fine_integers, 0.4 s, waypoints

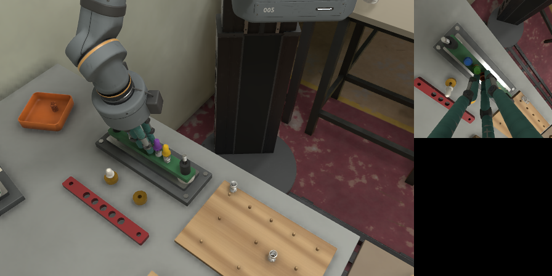R 405 -312 77, -17 13 -98, -77 60 21, 15. Base. Camera 940 -192 737, -64 2 -77, 3 100 0
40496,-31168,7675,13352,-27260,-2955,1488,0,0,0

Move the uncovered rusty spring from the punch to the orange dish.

41269,-32085,13091,13357,-27260,-2947,1144,11,11,-1
